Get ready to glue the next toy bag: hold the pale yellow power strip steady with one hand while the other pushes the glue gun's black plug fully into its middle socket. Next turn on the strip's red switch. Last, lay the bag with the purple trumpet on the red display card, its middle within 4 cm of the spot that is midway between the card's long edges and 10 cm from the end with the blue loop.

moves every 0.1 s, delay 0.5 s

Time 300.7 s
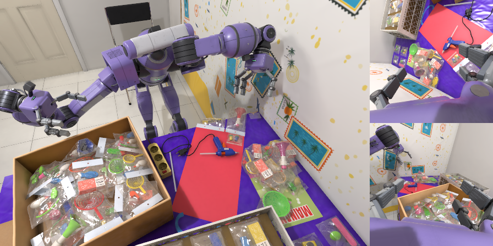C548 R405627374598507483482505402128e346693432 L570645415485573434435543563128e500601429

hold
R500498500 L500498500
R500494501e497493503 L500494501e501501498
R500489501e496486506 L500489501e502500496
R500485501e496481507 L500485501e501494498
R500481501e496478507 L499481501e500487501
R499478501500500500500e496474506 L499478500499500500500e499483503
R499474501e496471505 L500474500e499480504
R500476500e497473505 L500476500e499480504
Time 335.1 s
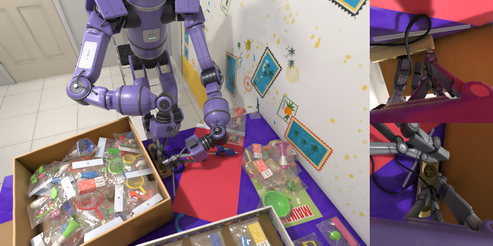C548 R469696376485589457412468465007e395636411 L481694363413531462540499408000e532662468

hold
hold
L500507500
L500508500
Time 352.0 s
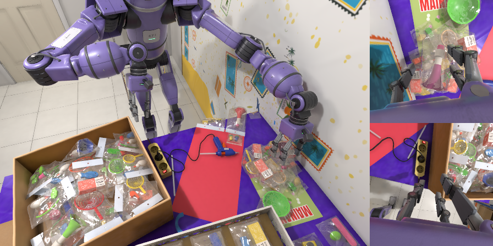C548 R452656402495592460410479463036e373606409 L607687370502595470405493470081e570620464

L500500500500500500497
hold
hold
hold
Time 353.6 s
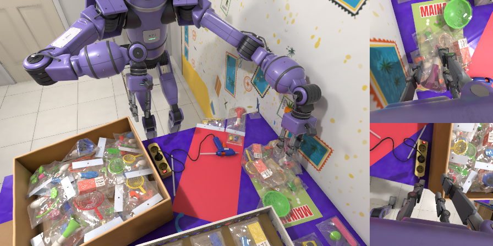C548 R452656402495592460410479463036e372606409 L606676369502595470405493470043e572617466

L449508482495506499500
L449510483495505499500
L450511484496505498500
L450513483496505498500e482516489
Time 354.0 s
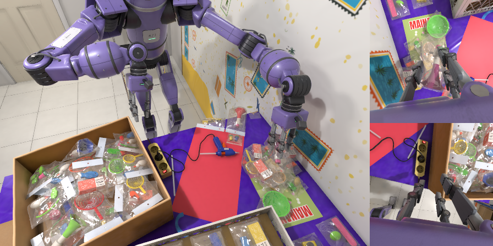C548 R452656402495592461410479463036e373606409 L589666363503594465403493475043e574617468

L450514483495505499500
L451517483495505499500
L453519484496505498500
L455524485496505498500
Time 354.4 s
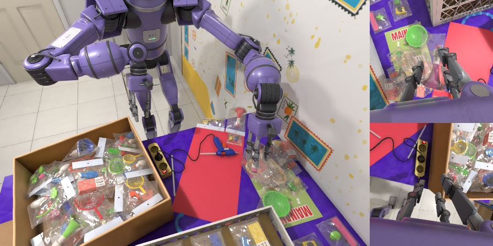C548 R452656402495592460410479463036e373606409 L566670355502591459401495484043e569622465

L459529486496504499500
L469532489497503499500
L478531492498503499500
L488528497
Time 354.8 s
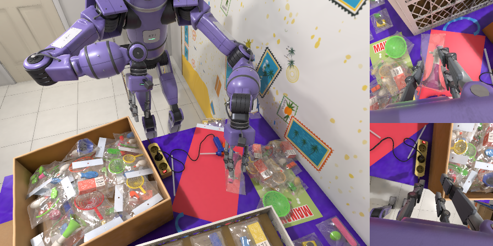C548 R452656402495592460410479463036e373606409 L544676348502588452400497491043e561629459

L496524499499500500500
L500519500
L501513500
L500506501
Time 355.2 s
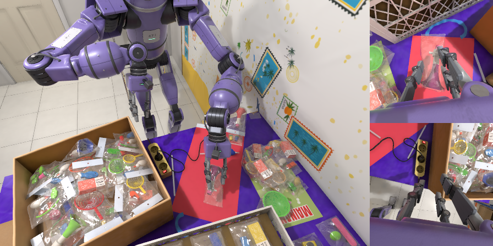C548 R452656402495592460410479463036e373606409 L526688341501585448400499498043e550635454

L500502501
hold
hold
hold
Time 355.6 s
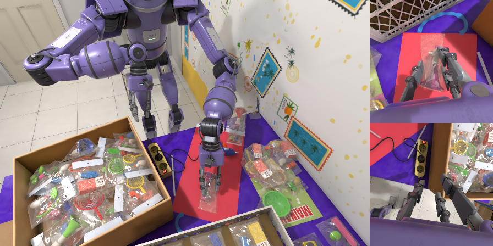C548 R452656402495592460410479463036e373606409 L523699340501585447400500499043e545639454

hold
hold
hold
hold
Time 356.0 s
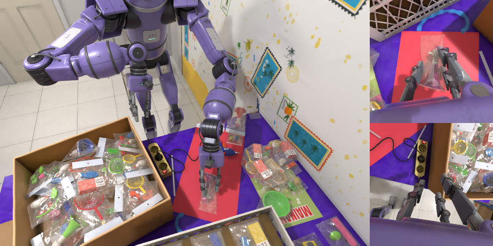C548 R452656402495592460410479463036e373606409 L523701340500585447400500499043e545639454

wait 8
L500501500500500500540
L500501500500500500540
L500500500500500500540
L500500500500500500540
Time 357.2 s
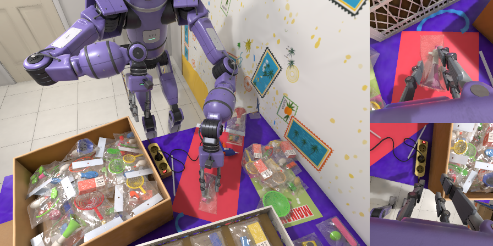C548 R452656402495592460410479463036e373606409 L523700340500585447400500499043e545639454

L500500500500500500540
L500500500500500500540
L500500500500500500540
L500500500500500500540
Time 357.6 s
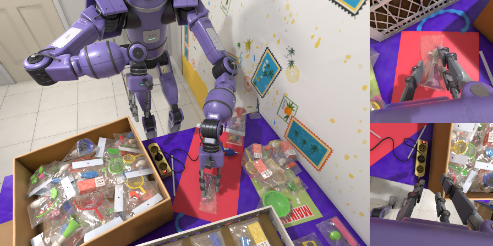C548 R452656402495592460410479463036e373606409 L523701340500585447400500499043e545639454

L500500500500500500540
hold
hold
hold
hold
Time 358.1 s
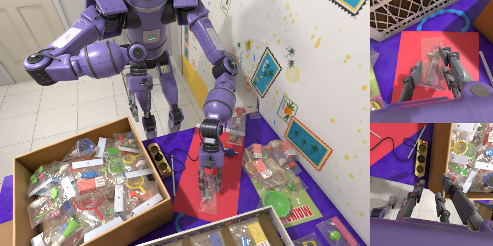C548 R452656402495592460410479463036e373606409 L523701340500585447400500499065e545639454

hold
hold
hold
L500498502
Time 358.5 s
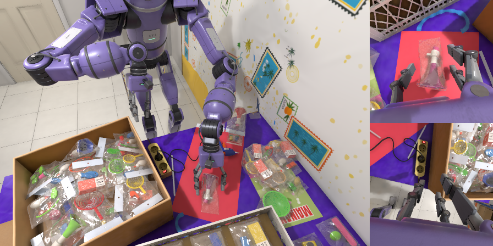C548 R452656402495592460410479463036e373606409 L523701340500585447400500499090e545639454

L500488508
L500476515
L500465522
L499459527
L498458531
L497459533
L496460534
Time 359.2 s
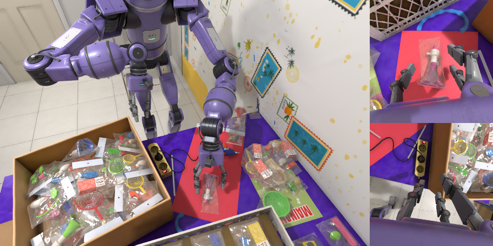C548 R452656401495592461410479463036e373606409 L523697343501585447400500499090e549639457

L496461533
L496466529
L497472524
L497479519
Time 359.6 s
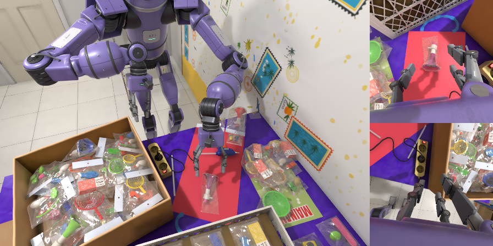C548 R452656402495592461410479463036e372606409 L522679355501585447400500499090e561635464

L498485513
L499492506
hold
hold
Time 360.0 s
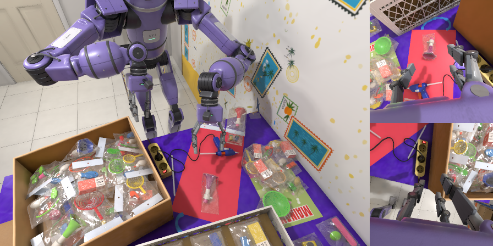C548 R452656402495592461410479463036e373606409 L521663369501584446400500499090e568631469

hold
hold
hold
hold
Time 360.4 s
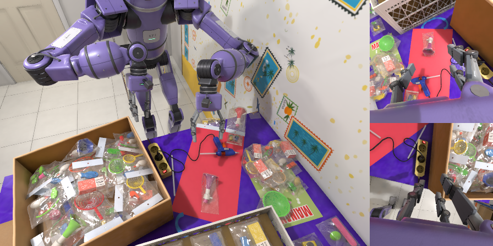C548 R452656402495592460410479463036e373606409 L520658374500585447400500499090e570630470

hold
hold
hold
hold
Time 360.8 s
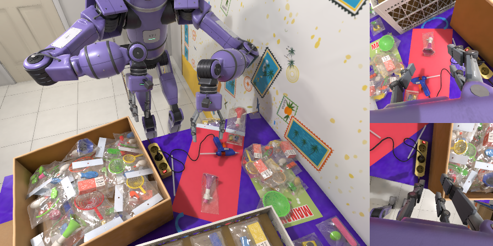C548 R452656402495592460410479463036e373606409 L520658374500585447400500499090e570630470

hold
hold
hold
hold
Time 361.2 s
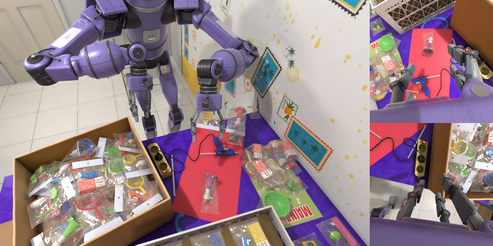C548 R452656402495592460410479463036e373606409 L520658374500585447400500499090e570630470

hold
hold
hold
hold
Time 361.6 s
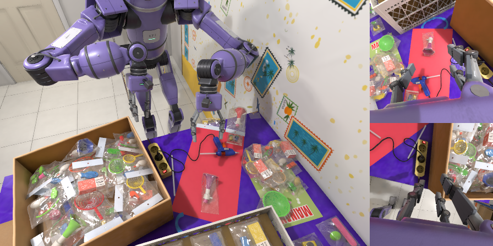C548 R452656402495592460410479463036e373606409 L520658374500585447400500499090e570630470

done
